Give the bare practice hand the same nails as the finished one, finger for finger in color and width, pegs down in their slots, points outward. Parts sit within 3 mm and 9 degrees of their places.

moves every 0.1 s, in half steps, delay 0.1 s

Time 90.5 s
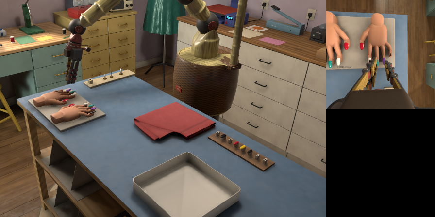C529 R388687652472595488432488572024e487565689

R588486442499466526500
R593494441504462518500
R596500438509460509500
R597504439512458504500
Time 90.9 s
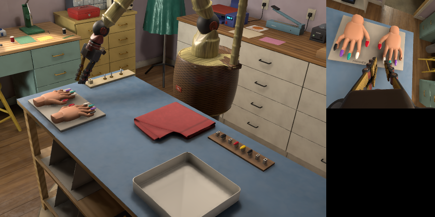C529 R405684643459589480421476557024e499556688

R597504439513458502500
R597504439513458502500
R597502439510458503500
R597504439510458503500
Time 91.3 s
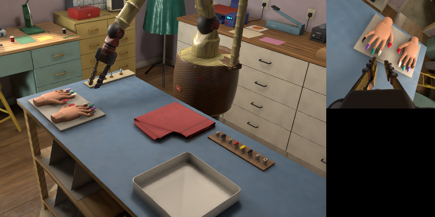C529 R425684631462590477410469530024e509551684

R598504442510458503500
R597502439509456504500
R597502439509456504500
R597504439509458504500
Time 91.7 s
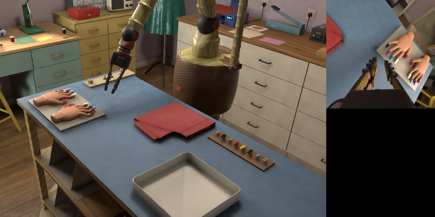C529 R446684618466590473407465499024e519547680

R596504441508458503500
R596504441507456505500
R596502441507456505500
R598502442507456505500
